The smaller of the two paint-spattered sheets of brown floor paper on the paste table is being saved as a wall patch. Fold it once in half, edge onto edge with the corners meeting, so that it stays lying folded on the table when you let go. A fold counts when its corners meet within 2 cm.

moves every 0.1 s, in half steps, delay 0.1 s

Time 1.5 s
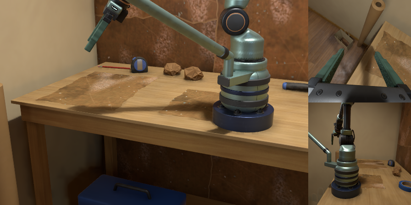C519 R449552534441581503494492599080

hold
R508502514506496499500
R517504537515488498500
R528508558524480496500
R538514571531474491500
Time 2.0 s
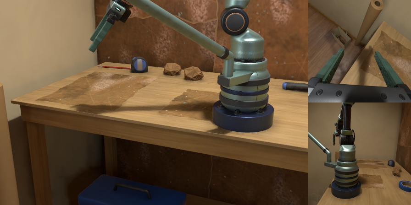C519 R453553542442581508483479596080

R547516584538468488500
R555518593542464486500
R563522599543460480500
R570524603545456477500
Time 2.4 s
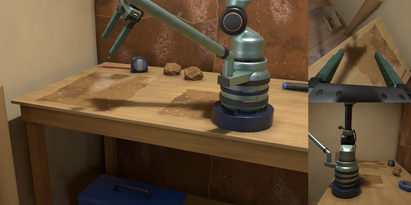C519 R463557559448583517459457580080

R573524605545454474500
R575526606543452470500
R578528601538450465500
R578530594535448463500
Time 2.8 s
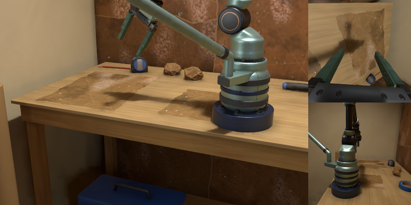C519 R481563582460587528422451539080

R576530586531448465500
R574528575527448465500
R576530560521446463500
R578532545516444463500
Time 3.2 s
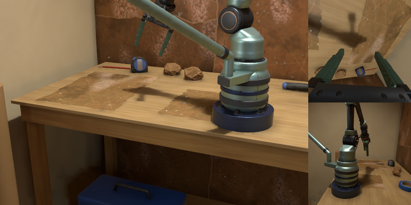C519 R494569595470590530405468501080

R588538529512440463500
R596542516507436462500
R605546502501434461500
R612548490495434464500
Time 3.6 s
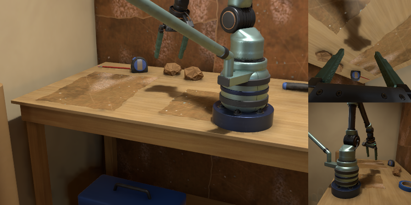C519 R516579597485596523413499450080

R612548483490436468500
R609546477485440472500
R600542476482448479500
R590538477482456484500
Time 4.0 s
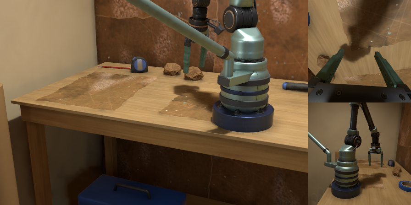C519 R538589592497600509442505419080

R575532479483464489500
R557524481487474494500
R535516489492484497500
R514506497496494500500
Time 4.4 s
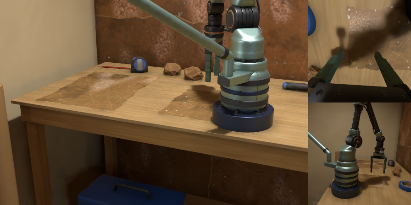C519 R548593589500600500457500410080

hold
R498500499
hold
R501518503
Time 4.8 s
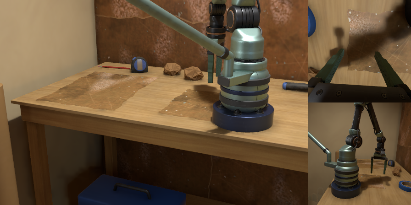C519 R548594589500600500457500410080

R502542508500498500500
R501558510
R501558510500498500500
R501544506
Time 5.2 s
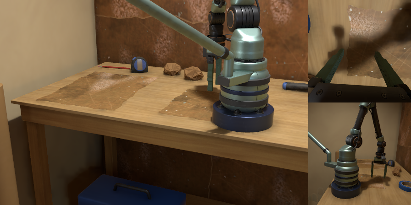C519 R548604591500600499458499409080

R501526503502498501500
R501512503
R500506500500500500490
R501504503
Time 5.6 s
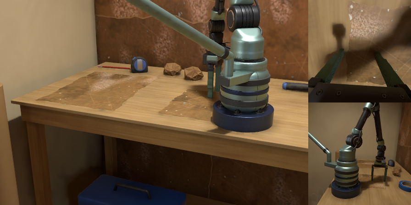C519 R549608591500600500458500409080

R503502507500500500479
R505502510
R505502510500500500490
R505502510
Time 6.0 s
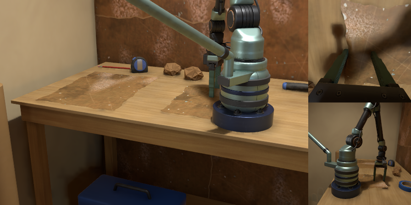C519 R549608593500600499458500409049

R504502512502500501490
R506502513502500501490
R506502513500500500490
R504502512500500500490
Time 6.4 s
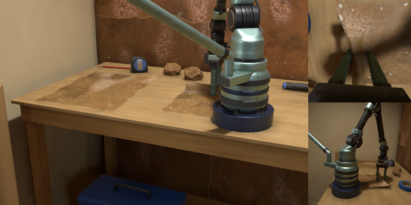C519 R551608596500600499458500409030

R505502510500500500490
R505500508
hold
R501496503
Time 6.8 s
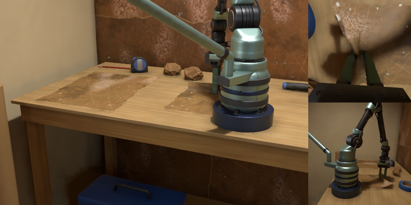C519 R552608597500600499458499409022

R501488503
R501476503
R500460500
R500446500
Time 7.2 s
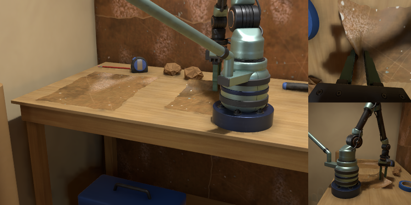C519 R552603598500600500458500409022

R500438500
R500452500500500500500
R500478500
hold
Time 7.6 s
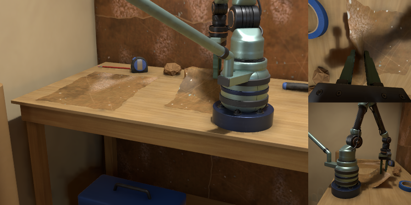C519 R552593598500600500458500409022

hold
R490480501498506499500
R479454499496514500500
R471434498492522497500
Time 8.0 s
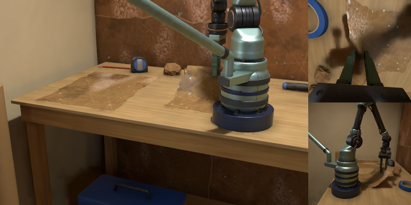C519 R549588598500600498454499411022

R464422496489530495500
R461416494485536493500
R462418493485540490500
R465428488484544488500
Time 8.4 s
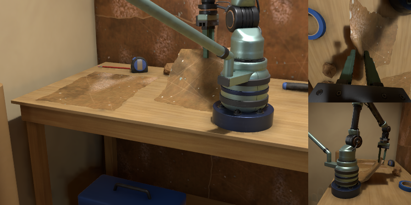C519 R540569596504599487430494429022

R471438482485548483500
R478452479482554479500
R482464477479560473500
R483468475479566463500
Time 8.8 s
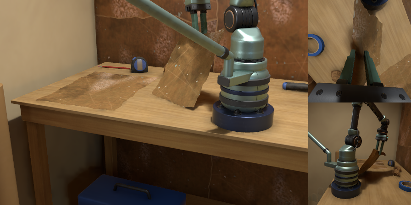C519 R535560592511596473409499459022

R482468472479572454500
R483470470481576443500
R483470470485574434500
R482472472489568427500
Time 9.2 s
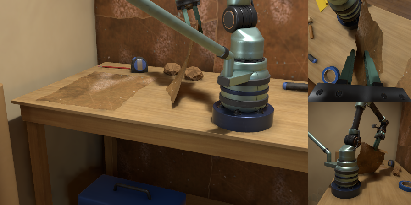C519 R530552584529580447411542515022

R485474474493562425500
R488476478497552425500
R488480481500542432500
R491484485503530443500
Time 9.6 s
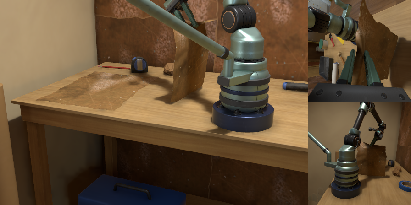C519 R527547580544559433454580540022

R495490490503522457500
R499496494503512476500
hold
R500500500
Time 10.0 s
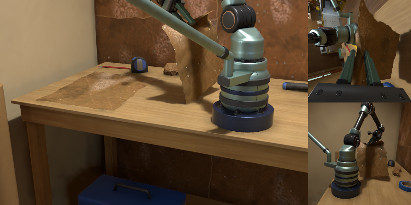C519 R526546578548553430470585544022

R500500500500500500500
hold
hold
R474504507507496497500
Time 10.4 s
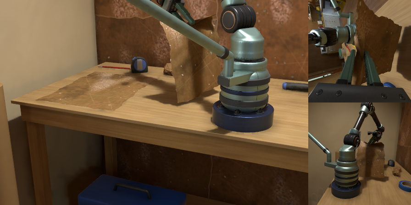C519 R526546578548553430470585544022

R447510514511492493500
R431516523515492495500
R433520536514494500500
R444526552511498505500
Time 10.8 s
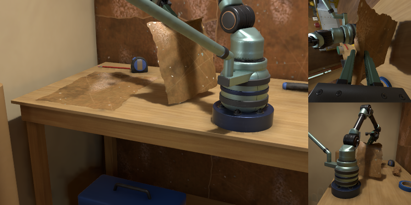C519 R511550585553559439470580551022

R458530563510502511500
R470534571509504513500
R476538572508504514500
R481542568508502514500
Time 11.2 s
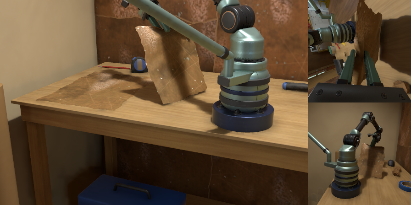C519 R505557598547566441465575556022

R482546562509502515500
R484548559510502514500
R488548554510502514500
R491540544508502510500
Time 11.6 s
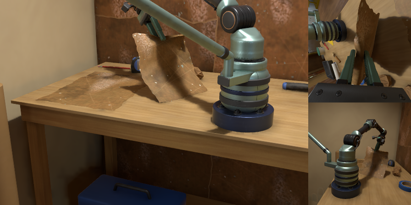C519 R502568612538575445459567562022

R492530531506500506500
R495516516504500505500
hold
R500500500
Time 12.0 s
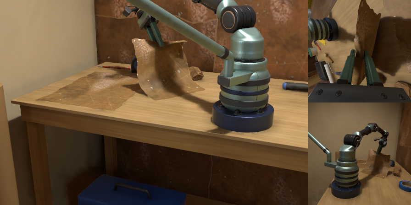C519 R501571615536577447457564563022

hold
hold
R492520516512500507500
R484540533524500518500
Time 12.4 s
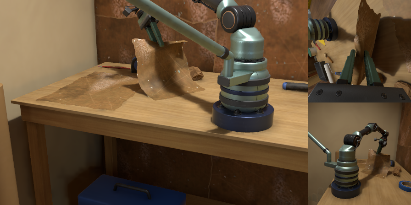C519 R500574617533581452454558567022

R480550539533500523500
R478552543538500526500
R478546538540500527500
R481536533541500528500
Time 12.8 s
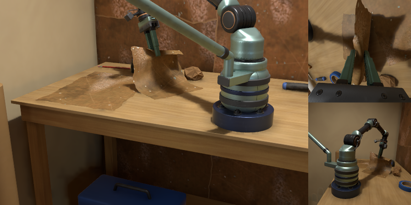C519 R496583625518594473447533578022

R484528530541500528500
R485524528541500528500
R486516522533500523500
R490510515525500516500
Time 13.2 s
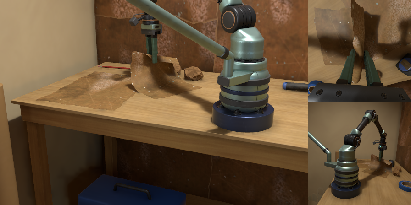C519 R493588630499600501444499583022

R495506508514500509500
R498502503505500503500
hold
hold
